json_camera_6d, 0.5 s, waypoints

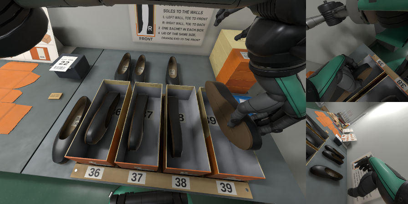R 245 -236 369, -29 15 95, -87 -46 -19, 72, tips 15 3 125, 21 90 126, 4 90 125, -12 91 121, -27 92 108. L 199 53 251, -21 63 75, -95 -30 -1, 30, tips 15 -24 124, 20 -68 125, 3 -69 126, -12 -68 121, -27 -65 109. Base. Head -5 41. Camera 407, 2 -60 -80
{"right": {"position": [0.245, -0.236, 0.369], "rotation": [-0.408, 0.873, -0.265, -0.867, -0.462, -0.188], "gripper": 0.072, "thumb": [0.015, 0.003, 0.125], "index": [0.021, 0.090, 0.126], "middle": [0.004, 0.090, 0.125], "ring": [-0.012, 0.091, 0.121], "little": [-0.027, 0.092, 0.108]}, "left": {"position": [0.199, 0.053, 0.251], "rotation": [-0.217, 0.714, -0.665, -0.954, -0.300, -0.012], "gripper": 0.030, "thumb": [0.015, -0.024, 0.124], "index": [0.020, -0.068, 0.125], "middle": [0.003, -0.069, 0.126], "ring": [-0.012, -0.068, 0.121], "little": [-0.027, -0.065, 0.109]}, "base": [0.000, 0.000, 0.000], "head": [-0.080, 0.711]}

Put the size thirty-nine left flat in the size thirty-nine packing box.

{"right": {"position": [0.245, -0.236, 0.370], "rotation": [-0.408, 0.873, -0.266, -0.867, -0.462, -0.188], "gripper": 0.072, "thumb": [0.015, 0.002, 0.125], "index": [0.021, 0.090, 0.125], "middle": [0.004, 0.090, 0.125], "ring": [-0.012, 0.091, 0.121], "little": [-0.027, 0.092, 0.109]}, "left": {"position": [0.200, 0.104, 0.312], "rotation": [-0.220, 0.764, -0.607, -0.917, -0.373, -0.138], "gripper": 0.014, "thumb": [0.015, -0.057, 0.112], "index": [0.020, -0.049, 0.119], "middle": [0.004, -0.058, 0.122], "ring": [-0.012, -0.063, 0.120], "little": [-0.027, -0.065, 0.109]}, "base": [0.000, 0.000, 0.000], "head": [-0.079, 0.710]}
